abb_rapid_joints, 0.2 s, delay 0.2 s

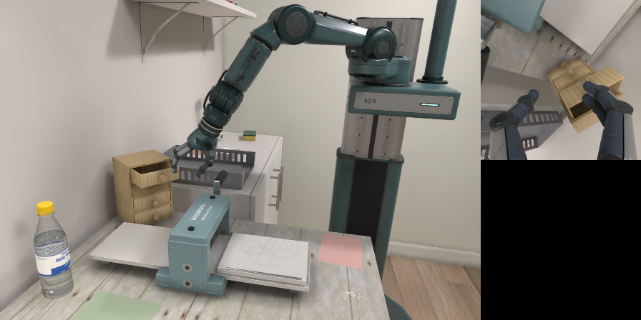R joints 26 33 71 76 -59 16 47, 389 -502 184, 1 -47 -88, 63 -68 37, 58, tips 0 -37 122, 10 35 123, -10 35 123. Torso joints 853. Camera 1230 -131 518, -92 -24 -32, -27 96 3
MoveAbsJ [26.3,32.8,70.9,75.7,-58.6,15.7,46.6], vmax, fine, tool0;
g_MoveTo 57.6;
Set_thumb [0.0,-36.6,122.4];
Set_index [9.7,35.4,123.1];
Set_middle [-9.7,35.4,123.1];
Set_torso [853.4];

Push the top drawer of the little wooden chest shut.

MoveAbsJ [27.4,31.5,72.9,73.8,-58.8,16.2,45.5], vmax, fine, tool0;
g_MoveTo 58.1;
Set_thumb [0.0,-37.2,122.5];
Set_index [9.7,35.7,123.1];
Set_middle [-9.7,35.7,123.1];
